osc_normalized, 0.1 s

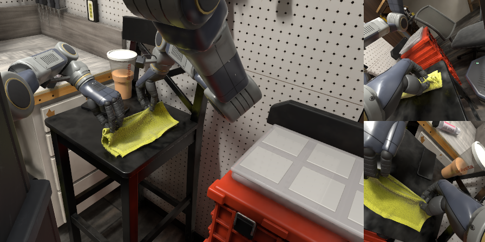R 528 -209 799, -19 -19 -96, 68 68 -27, 3, tips 17 42 123, 21 62 126, 4 59 125, -12 53 122, -27 55 109. L 408 -90 800, -17 -25 -95, 54 78 -30, 3, tips 16 -39 124, 21 -57 126, 4 -57 126, -13 -51 122, -27 -52 109. Camera -291 -172 1249, 84 -15 -52, -13 -99 7

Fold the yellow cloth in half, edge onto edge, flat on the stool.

[0.037, 0.038, -0.043, -0.015, 0.028, -0.001, 1.00, 0.000, 0.000, 0.000, 0.000, 0.000, 0.000, 0.000, 0.000, 0.000, 0.000, 0.000, 0.000, 0.000, 0.000, 0.000, 0.040, 0.039, -0.049, -0.026, 0.002, 0.000, 1.00, 0.000, 0.000, 0.000, 0.000, 0.000, 0.000, 0.000, 0.000, 0.000, 0.000, 0.000, 0.000, 0.000, 0.000, 0.000]
